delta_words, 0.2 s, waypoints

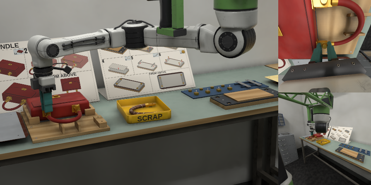R -352 502 1546, 0 100 0, 51 0 -86, 20. Base. Camera 563, -1 28 96, 100 4 0

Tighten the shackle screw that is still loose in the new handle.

R up 1 ccw 54 B500500500
